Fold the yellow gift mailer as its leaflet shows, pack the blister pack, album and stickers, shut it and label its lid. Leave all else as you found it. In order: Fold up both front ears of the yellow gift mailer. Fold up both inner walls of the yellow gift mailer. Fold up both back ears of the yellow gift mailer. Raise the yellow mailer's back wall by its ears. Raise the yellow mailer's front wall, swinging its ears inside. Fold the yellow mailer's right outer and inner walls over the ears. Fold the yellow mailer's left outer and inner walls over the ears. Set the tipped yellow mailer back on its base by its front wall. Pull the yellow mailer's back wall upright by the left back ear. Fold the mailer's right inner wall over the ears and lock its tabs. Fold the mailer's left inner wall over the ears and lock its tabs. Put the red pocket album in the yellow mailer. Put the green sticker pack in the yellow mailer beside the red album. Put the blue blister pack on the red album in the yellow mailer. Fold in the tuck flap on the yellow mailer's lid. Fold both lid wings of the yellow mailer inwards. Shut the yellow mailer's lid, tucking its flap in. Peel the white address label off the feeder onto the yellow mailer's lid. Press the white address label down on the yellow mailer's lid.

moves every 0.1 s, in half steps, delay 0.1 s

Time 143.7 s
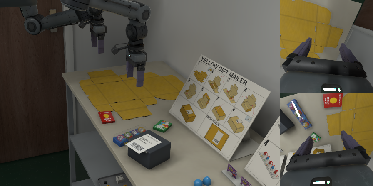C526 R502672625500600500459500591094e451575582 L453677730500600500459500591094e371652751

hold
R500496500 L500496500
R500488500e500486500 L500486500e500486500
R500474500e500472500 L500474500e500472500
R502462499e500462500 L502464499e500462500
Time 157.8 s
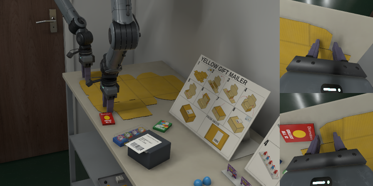C526 R474717642497600508461491591045e492604569 L439715723503600491461509591044e388594764

R499508498 L500514500
R496510508 L498516501
R498510507 L498516501
R498510507
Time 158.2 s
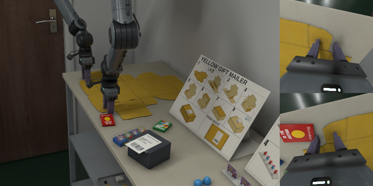C526 R474718641497600507461492592045e491605570 L439718723503600492461509591044e389595762

R498510507 L500510500
hold
hold
R495506516 L504506492
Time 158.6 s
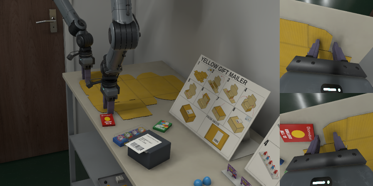C526 R474718641497600506461494592045e491605570 L439718723503600493461507592044e389595762

R491504524 L507504483
R491504524 L511504474
R495504512 L513502469
R498504507 L511492476
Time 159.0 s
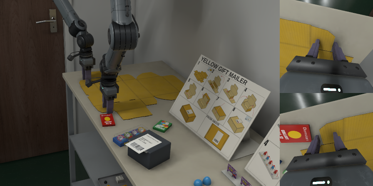C526 R473718644497600506461493592045e491606572 L440718720502600493460507592044e389597760

L507480487
L505472488
L506470486
L509458476
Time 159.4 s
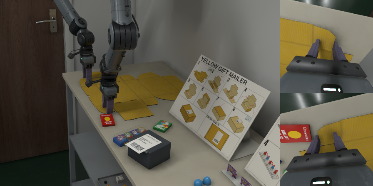C526 R473718644497600506461493592045e491606572 L441713719503600493460507591045e388595761

L514448464
L518448450491502497500
L523458440486502494500e498498501
L527474431478502490500
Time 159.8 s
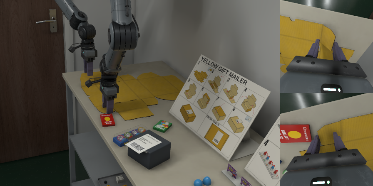C526 R473718644497600506461493592045e491606572 L445702711504599489461511591045e386593762

L529492426473500487500
L528516428471500488500
L523536438474502489500
L514554458484500495500
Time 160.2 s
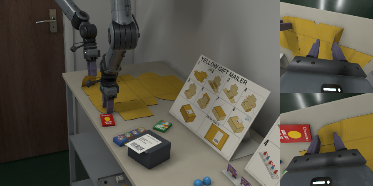C526 R473718644497600506461493592045e491606572 L451704695512595470463532587044e388597757

L515552462
L511548476
L505540490
L501528497
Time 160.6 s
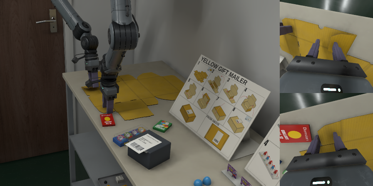C526 R473718644497600507461493592045e491606572 L453713690513594468463534586044e392603750

L498518501
R494504514
R490502522
R491492524
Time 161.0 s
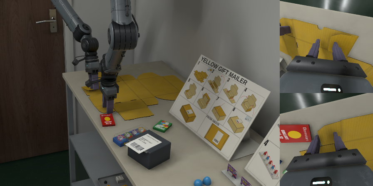C526 R473718644498600505461494592046e490606573 L453714690513594469463533587044e393603749

R491480524
R491470524
R489466526
R486456536
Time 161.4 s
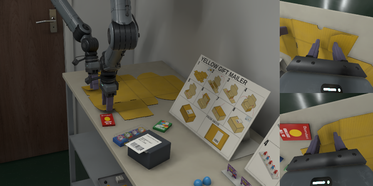C526 R472713645498600505460494592047e490605571 L453714690513595470463532587044e393603750

R481448548
R475450560512502505500e500504506
R470458570519502507500e499506509
R468476579526500511500e492510513
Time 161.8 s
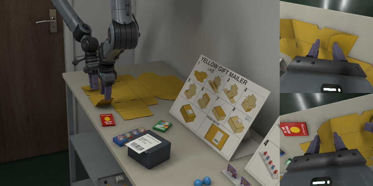C526 R467700656496599511461488591045e491605571 L453714690513595470463532587044e393603750

R468496579529500514500e486512517
R472520570529500512500
R478536557526500511500
R484550543517500507500
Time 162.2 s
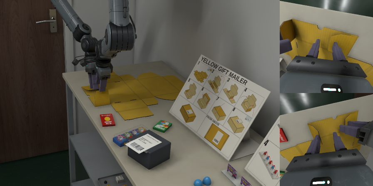C526 R462703669488595528462470588045e487609576 L453714690513594470463533587043e393603749

R485548538
R491546524
R495540512 L499514498
R499524503
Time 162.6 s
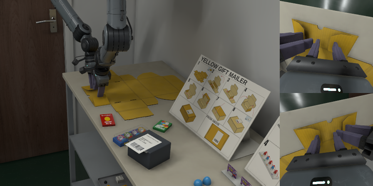C526 R459713676487594531463466587045e484612584 L453714690513594470463533587043e393603749

R500500500 L499506498
R500462500e511494482 L499468498
R501418496e517484459 L499424503
R508402479e518472442 L491404519
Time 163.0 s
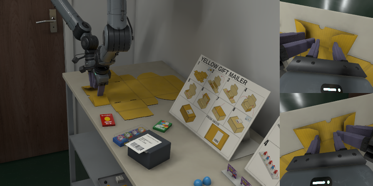C526 R459705675487594531463466587045e486611580 L453706690513594469463534587044e390600753

R519412461e519466433 L484412543
R545448442495500497500e525464440 L491446572504500501500
R569484432490500495500e529468451 L501480596509500503500
R583502430488500495500e531470459 L506498607512500505500
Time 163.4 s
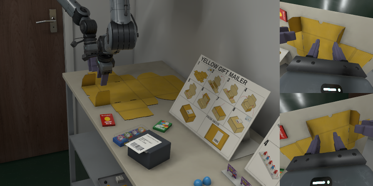C526 R471692662489596527462471588045e491603567 L452694708512596473462529588044e385591765

R583506430488500495500e530470463 L509504608513502507500
R582506428486500496500e530470468 L507506609513500507500
R584508428486500494500e529470472 L509504610512500505500
R585508429487500493500e530472476 L507504609513500507500
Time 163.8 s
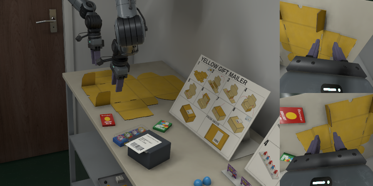C526 R487693648492598519462480590045e498597560 L453694729508598481462521590044e389586775

R582508428488500495500e529472478 L507504611514500506500
R582508428486500496500e529474480 L507504609514500506500
R576508434486500496500 L506504601512500505500
R548504460492500496500 L505504563
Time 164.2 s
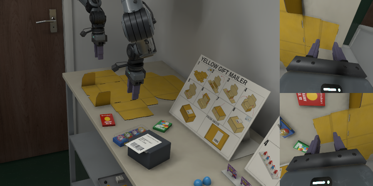C526 R505695633496599509461490592045e504591555 L454695752504599491461510592044e392582782

L500502521503500501500
hold
hold
hold
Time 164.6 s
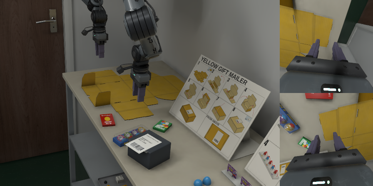C526 R507695631497600508461491592045e505590555 L454695755503600492461509592044e393581782

hold
hold
hold
R498502501
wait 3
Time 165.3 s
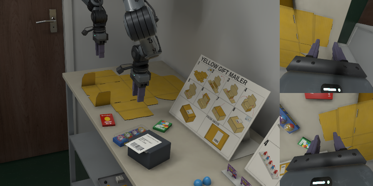C526 R507695631497600508461491592045e505590555 L454695755503600492461509592044e393581782

R502538499 L501540497
R504578499 L501578497
R506592498 L501592496e525552465
R506584500500498500500 L501584497500498500500
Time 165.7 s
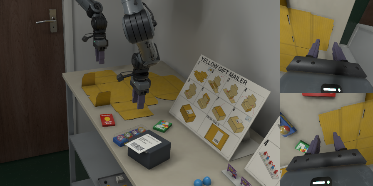C526 R507709631497600508461491592045e503596560 L455709754503600491461509592044e396589777

R504560501 L502560499
R501534502 L499534498
R497516509 L501516491
R493506517 L507506483
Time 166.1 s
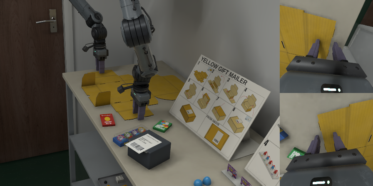C526 R508718631497600507460492591045e502600565 L455718754503600492460509591045e399594772

R493506517 L513504475
L514502471
L510492478
L503478491
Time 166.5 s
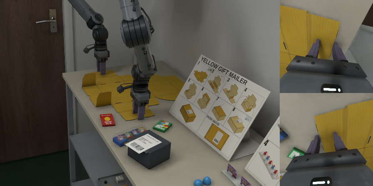C526 R508718632498600505460494592046e502600566 L457717749503600493460508591045e399596771

L501470496
L504466492
L507456481
L513448469
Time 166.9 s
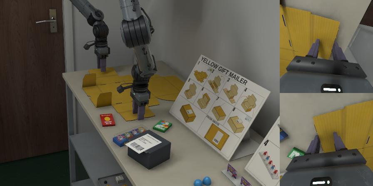C526 R508718632498600505460494592046e502600566 L457710748503600493460508591045e397593773

L518448457495502497500
L522452449490502495500
L525464440483500493500
L528476435476500491500
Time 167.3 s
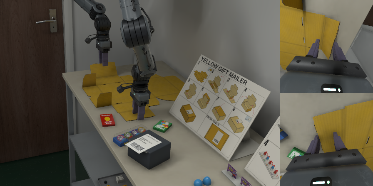C526 R508718632498600505460494592046e502600566 L463699736506599485461516591045e395592773

L528494430474500489500
L527512433476500489500
L522532443481500491500
L516546457486500496500
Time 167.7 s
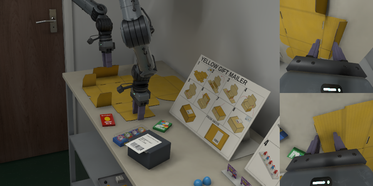C526 R508718632498600505460494592046e502600566 L468701724512595472462531587044e397596768

L513548467
L509546476497500499500e524524476
L505544488
L501538497
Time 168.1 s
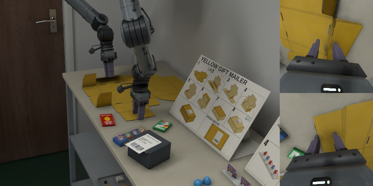C526 R508718632498600505460494592046e502600566 L471712717514594468463534586044e402602762

L499526503
L497516505
R490504522 L496510508
R486502529
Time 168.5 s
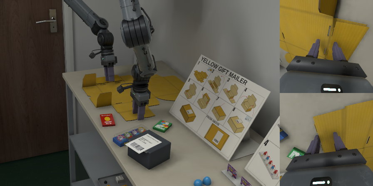C526 R508718632498600505460494592046e501601566 L471715717514594468463534586044e403604761

R486492529 L497506505
R487478527
R493468517e507490489
R491464518e507490489
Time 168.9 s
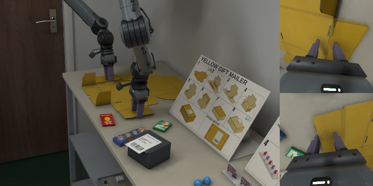C526 R506714635497600506460494591046e502600566 L470715719513595471462532587045e403603761

R488458529e503492491
R484450536
R479450548507500502500
R476456556509500503500
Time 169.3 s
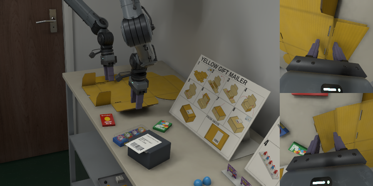C526 R504705639497600506460494592046e502599564 L470715719512595471462532587045e403603761

R472464563517500507500
R470476566524500509500
R470492566526500511500
R472506563526500511500
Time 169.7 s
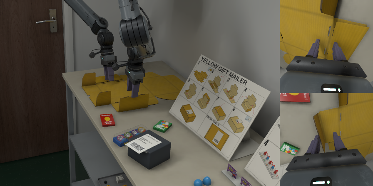C526 R499698653492598519461480590044e500600566 L470715719513595471462532587045e403603761

R476520558522500510500
R479532548517500507500
R481542539512500505500e496520533
R483546533 L498506494
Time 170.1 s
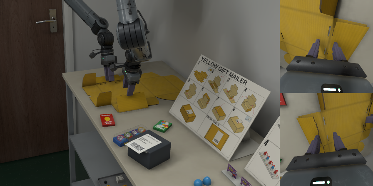C526 R494704664487594531463466587045e498605572 L471715718513594470462533586044e403604761

R490542522
R493532513
R497518505
R499500503 L498500494
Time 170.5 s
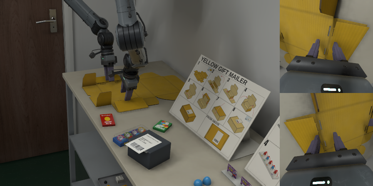C526 R492711668487594531463466586045e497608578 L471715718513594470462533586044e403604761

R498460501 L498464494
R499422496 L497426497
R507410483 L493412517
R520418471 L492418534
